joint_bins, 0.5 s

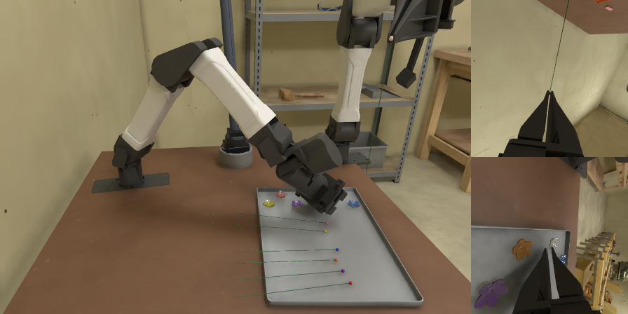R joints 52 36 98 8 55 54, 261 165 22, -15 75 -65, -12 64 76, 9. L joints 9 1 80 16 40 -6, 474 109 401, 52 -85 -8, 85 52 2, 4. Camera 881 -198 449, -88 20 -43, 22 98 0

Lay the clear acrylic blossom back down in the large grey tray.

131 133 125 124 129 130 30 128 128 128 128 128 128 0
